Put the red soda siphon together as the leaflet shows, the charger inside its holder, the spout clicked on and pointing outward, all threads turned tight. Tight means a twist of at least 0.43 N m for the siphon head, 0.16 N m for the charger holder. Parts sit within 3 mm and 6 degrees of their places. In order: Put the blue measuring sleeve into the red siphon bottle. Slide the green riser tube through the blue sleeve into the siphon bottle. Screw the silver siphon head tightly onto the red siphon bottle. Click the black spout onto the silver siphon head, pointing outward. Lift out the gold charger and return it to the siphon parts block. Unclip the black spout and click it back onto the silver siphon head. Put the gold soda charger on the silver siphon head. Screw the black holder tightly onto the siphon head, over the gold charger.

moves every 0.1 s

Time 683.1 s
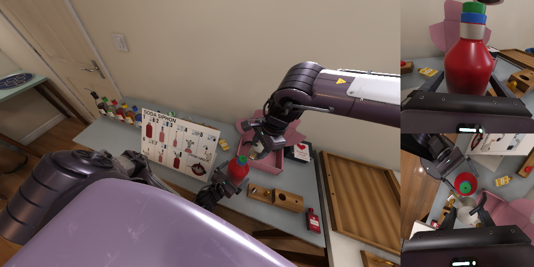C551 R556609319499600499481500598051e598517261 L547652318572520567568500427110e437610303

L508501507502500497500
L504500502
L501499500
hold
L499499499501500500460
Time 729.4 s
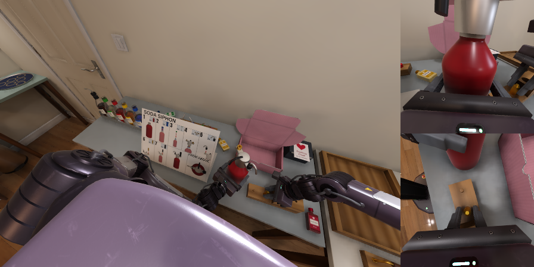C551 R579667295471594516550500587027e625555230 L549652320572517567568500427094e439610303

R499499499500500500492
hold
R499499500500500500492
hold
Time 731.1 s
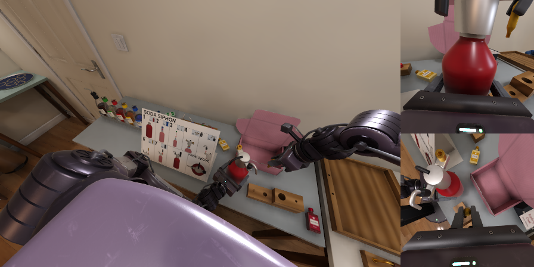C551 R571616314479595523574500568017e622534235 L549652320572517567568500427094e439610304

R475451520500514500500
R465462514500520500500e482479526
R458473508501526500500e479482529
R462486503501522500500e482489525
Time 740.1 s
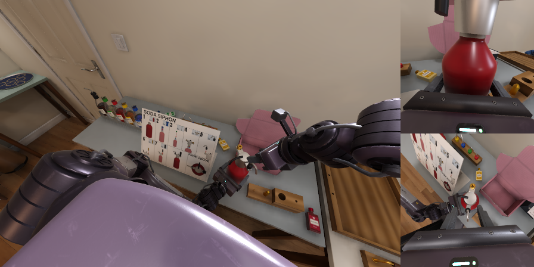C551 R547596307478590538586500551047e620525235 L549652320572517567568500427094e439610304

hold
R499510499500500500491e500502502
R499521498e501507504
R499524498
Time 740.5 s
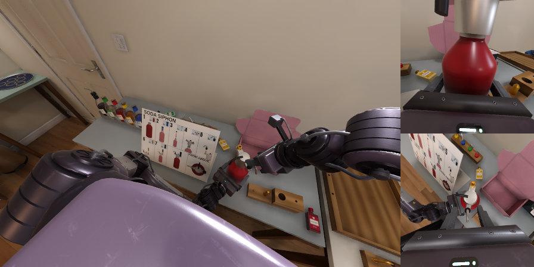C551 R547602307478590538586500551045e620527236 L549652320572517567568500427094e439610304

R499523499
R499522499
R499521499
R499518499
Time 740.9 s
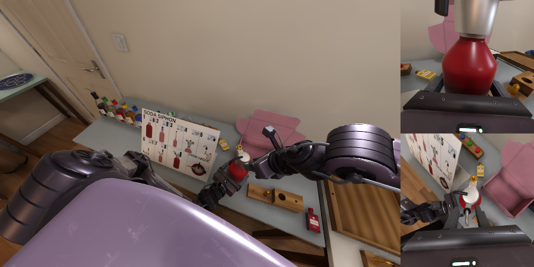C551 R547612307478590538586500551038e620532238 L549652320572517567568500427094e439610303

R499512499
R499506498
hold
hold
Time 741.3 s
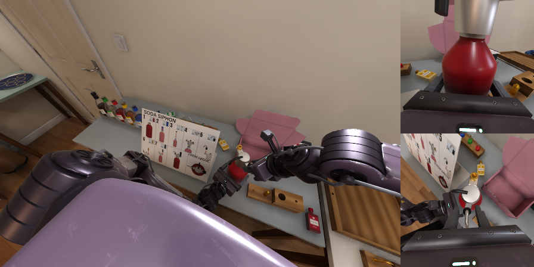C551 R547615307478590538586500551038e621534238 L549652320572517567568500427094e439610303

R499499500499500500463
hold
hold
hold
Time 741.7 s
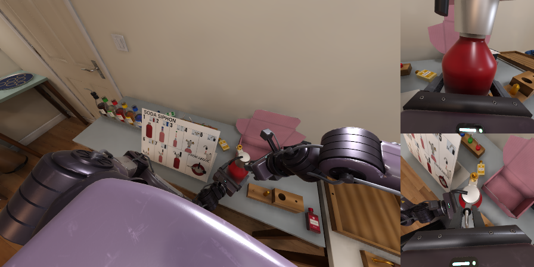C551 R547615307478590537586500551018e621534239 L549652320572517567568500427094e439610303

hold
hold
R500499499501501500500
R500499499501504500500
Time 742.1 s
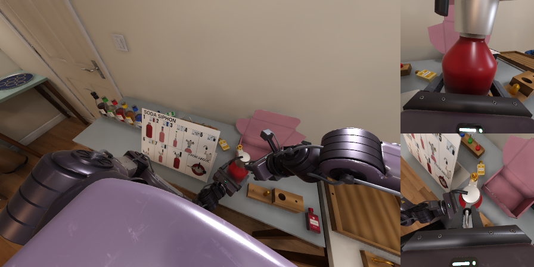C551 R547615307478590538587500550017e621534239 L549652320572517567568500427094e439610304

R500499499500507500500
R500499499500510500500
R500499499500511500500
R500499499500510500500
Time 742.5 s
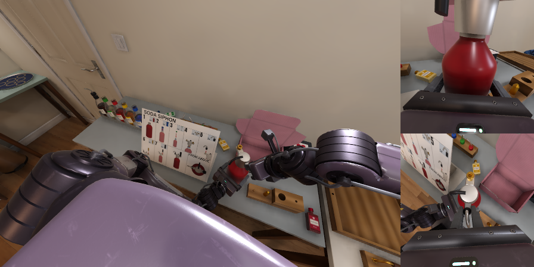C551 R547615307483590540592500539018e620534240 L549652320573517566567500426094e438610304

R500499500500509500500
R500499500500506500500
hold
hold
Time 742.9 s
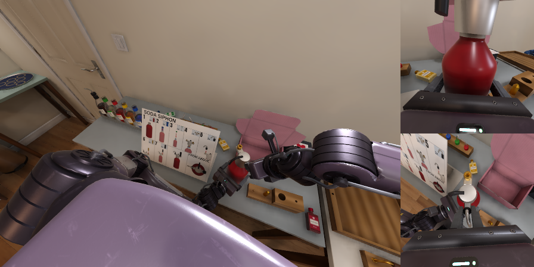C551 R547615307485590541594501533017e619533242 L549652320573517567568500426094e439610304

R499497499e499496500 L499500499
R499495499e499495500
R499492499e499494499 L499501499
R499490499e500496498 L499502499
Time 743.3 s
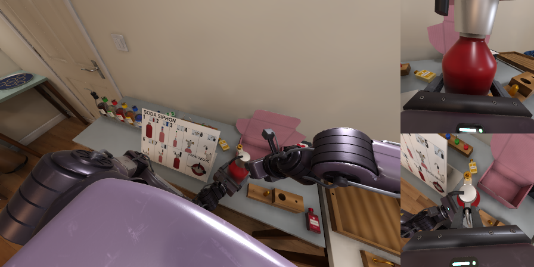C551 R547614307486590540594500533017e618532242 L549652320573517567568499426094e439610304

R499489499e501498497
R499487499e501496496
R500490498
R499495499
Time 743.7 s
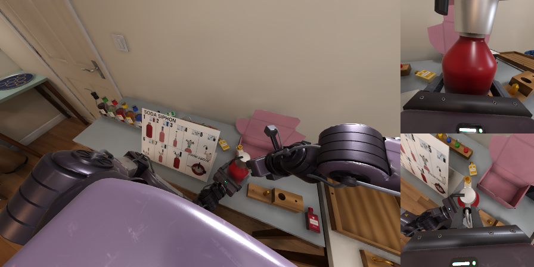C551 R548610307485590541595500532017e619530242 L549652320572516567568500427094e439611304

R499495500
R499495500 L498500501
R499495499
R499495499 L498499501
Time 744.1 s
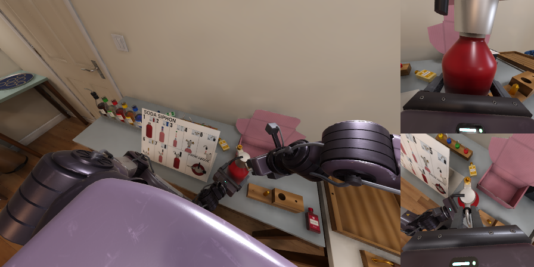C551 R548608307485590541595500532017e619529241 L549652320572517567568500427094e439611303

hold
hold
hold
R499501498500506500500
R499503497500511500500
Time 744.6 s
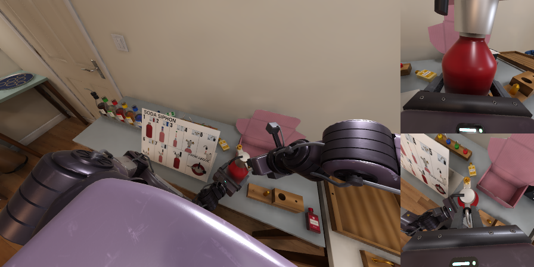C551 R548608307486590541595501531017e618529241 L549652320572517567568500427094e439610304

R499505498500511500500
R499506499500509500500
R500505499500506499500
R500504499
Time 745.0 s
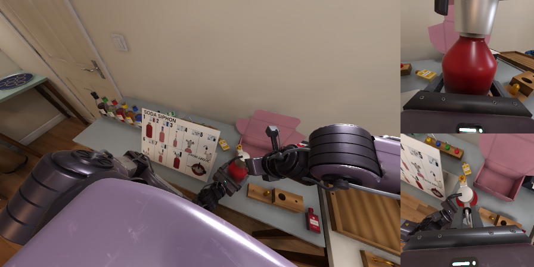C551 R548610306492590543599501517017e616529245 L549652320572517567568500427094e439610304

R499504499500501500500
R499504499500501500500
R499504499500502500500
R499504499500503500500
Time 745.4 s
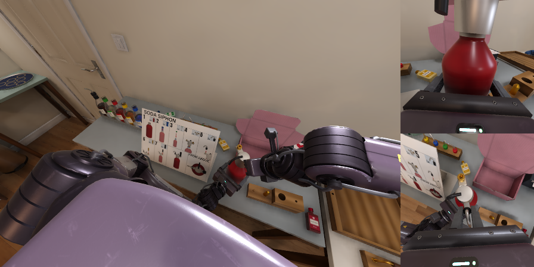C551 R548612306494590543599500514017e616530247 L549652320572517567568500427094e439610304

R500504499500503500500
R500505499
hold
hold
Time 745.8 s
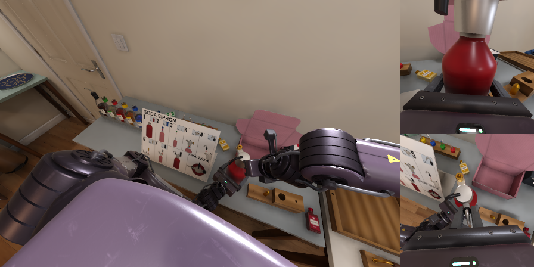C551 R548614306495590543599500511017e615531248 L549652320572517567568500427094e439610303

hold
R499503498
R499508498
R500512498
